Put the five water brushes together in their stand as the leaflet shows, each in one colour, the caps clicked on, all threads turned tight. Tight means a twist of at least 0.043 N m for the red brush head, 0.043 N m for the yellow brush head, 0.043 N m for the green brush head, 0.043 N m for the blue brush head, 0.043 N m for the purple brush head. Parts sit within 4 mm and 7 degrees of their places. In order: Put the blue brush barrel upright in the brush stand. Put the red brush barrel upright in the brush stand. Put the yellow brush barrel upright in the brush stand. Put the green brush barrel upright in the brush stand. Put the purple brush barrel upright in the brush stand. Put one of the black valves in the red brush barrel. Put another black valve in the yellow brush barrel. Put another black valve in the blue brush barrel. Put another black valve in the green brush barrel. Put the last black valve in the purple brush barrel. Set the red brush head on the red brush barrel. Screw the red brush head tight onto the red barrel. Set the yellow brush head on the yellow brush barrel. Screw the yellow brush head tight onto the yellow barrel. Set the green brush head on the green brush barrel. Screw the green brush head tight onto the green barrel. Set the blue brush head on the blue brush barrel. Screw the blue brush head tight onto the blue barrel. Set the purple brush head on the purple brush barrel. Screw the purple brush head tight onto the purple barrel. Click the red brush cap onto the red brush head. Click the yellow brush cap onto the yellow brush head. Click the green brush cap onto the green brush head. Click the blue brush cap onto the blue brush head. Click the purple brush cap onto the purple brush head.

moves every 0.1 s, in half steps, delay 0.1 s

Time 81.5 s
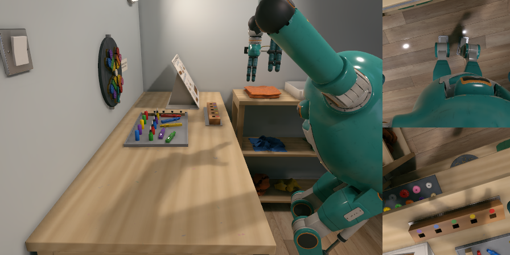C520 R575556575499600500471500404126t500425646i512574647m488574647e629503628 L578534500500600500528500596126t500575645i512426647m488426647e554494431

hold
E490499
E465495
E432491
E406487
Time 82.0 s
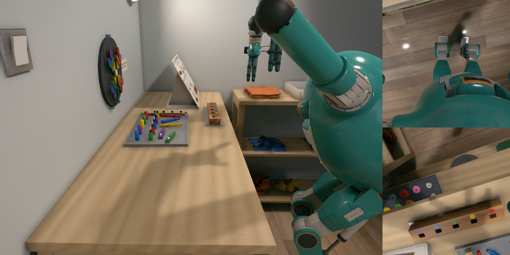C520 R575556575499600500471500404126t500425646i512574647m488574647e629503628 L578534500500600500528500596126t500575645i512426647m488426647e554494431

E396486
E407487
E436491
hold
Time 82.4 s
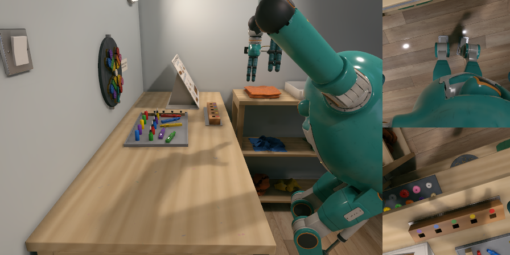C520 R575556575499600500471500404126t500425646i512574647m488574647e629503628 L578534500500600500528500596126t500575645i512426647m488426647e554494431

hold
hold
hold
hold
hold
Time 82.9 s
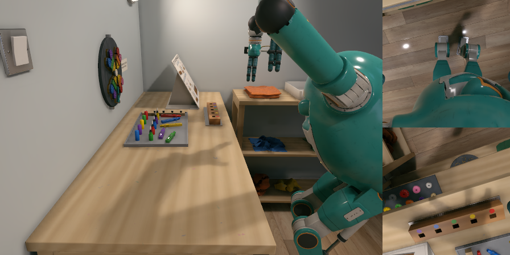C520 R575556575499600500471500404126t500425646i512574647m488574647e629503628 L578534500500600500528500596126t500575645i512426647m488426647e554494431

R510500510t500502500i500498500m500498500 L499500492
R521500525t500505500i500495500m500495500e522526521 L500500482
R532500539e540532527 L499500466
R542502553t500501500i500501500m500501500e557534528 L499502450
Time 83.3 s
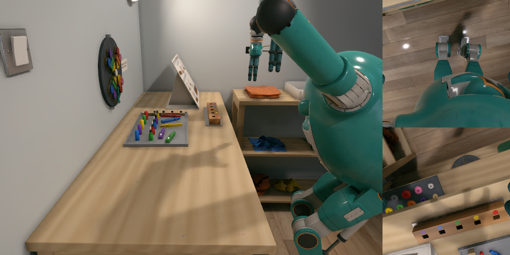C520 R578556579499600500471499404124t500429646i512570647m488570647e631505630 L578534497500600500528500596126t500575645i512426647m488426647e554494429

R556498564t500507502i500495501m500495501e573544531 L498500433
R564492573t500502500i500498500m500498500 L497500425
R565478582t500505501i500495501m500495501 L497500415
R562466585t500498499i500501499m500501499 L497502409
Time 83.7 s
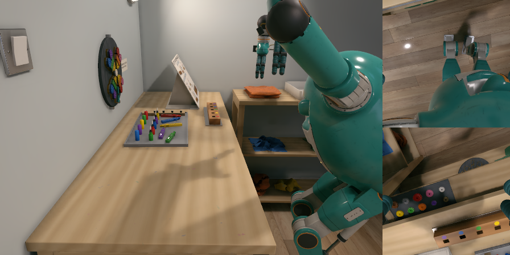C520 R590555593499600499471499404116t500433647i512567647m488567647e647514636 L577534483500600500528500596126t500575645i512426647m488426647e557498416

R558458587501502498500t500504501i500497501m500497501 L496500404
R552458584501504496500t500497499i500502499m500502499 L495500405
R548474578501508496500t500498499e556516494 L497502415
R545494571501514498500i500502499m500502499e565508486 L497500428
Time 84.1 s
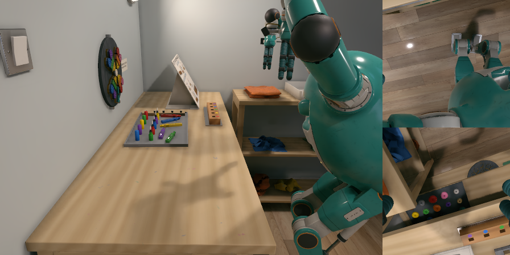C520 R603546611499600499469499405116t500433646i512566647m488566647e663522638 L576534462500600501528499596126t500575645i512426647m488426647e566507397

R545506565503518500500e569502482 L498500436497500500500e549524452
R539512553503516500500e561500480 L498500449e547516461
R533518542501514498500e551498479 L499500466e538508472
R531522538501514498500e547496477 L500502482e523504485
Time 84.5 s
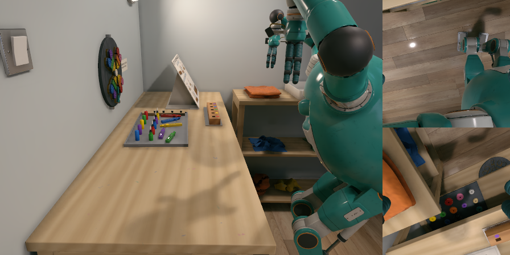C520 R612548624500600500459500409119t500432646i512567647m488567647e677523634 L575534450500600500528500596126t500575645i512426647m488426647e577512385

R526518532500512500500e541492479 L499500494
R513510519 L498500499500500500500
L499500502
hold
